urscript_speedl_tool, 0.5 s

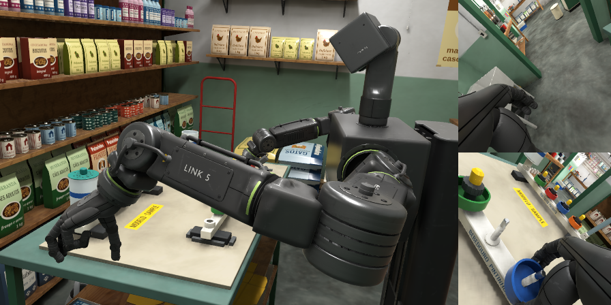R 43 512 1323, 0 100 0, -100 0 -5, 54, tips 13 6 104, 20 73 106, 5 72 105, -8 36 47, -18 35 43. L -203 333 553, 0 100 0, 100 0 5, 69, tips 13 2 105, 20 -80 105, 5 -80 105, -8 -33 55, -18 -33 50. Base. Camera 598, 1 28 96, 100 -5 0

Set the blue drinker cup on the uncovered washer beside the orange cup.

speedl(in_tool([-0.001, 0.001, -0.045, 0.00, 0.00, 0.00]), a=5) # right
rq_move(38) # right
set_thumb([-0.001, -0.017, 0.000]) # right
set_index([0.000, 0.015, 0.000]) # right
set_middle([0.000, 0.016, 0.000]) # right
set_ring([0.000, -0.001, 0.004]) # right
set_little([0.000, -0.001, 0.004]) # right
speedl(in_tool([0.000, 0.000, 0.000, 0.00, 0.00, 0.00]), a=5) # left
rq_move(37) # left
set_thumb([0.000, 0.000, 0.000]) # left
set_index([0.000, 0.000, 0.000]) # left
set_middle([0.000, 0.000, 0.000]) # left
set_ring([0.000, 0.000, 0.000]) # left
set_little([0.000, 0.000, 0.000]) # left
set_base([0.000, 0.000, 0.000])
